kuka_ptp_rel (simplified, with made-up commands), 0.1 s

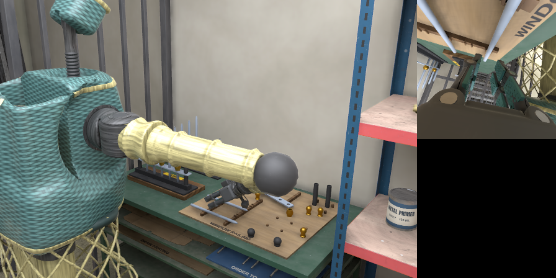R joints 92 81 56 126 -48 -39 94, 477 -244 89, -4 80 -60, -100 -6 0, 30. Torso joints 775. Base. Camera -708 -1331 915, 69 65 -33, 69 -73 0

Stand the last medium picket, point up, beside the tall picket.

PTP_REL {A1 -0.29, A2 -0.24, A3 -0.16, A4 -0.28, A5 0.23, A6 0.26, A7 -0.52}
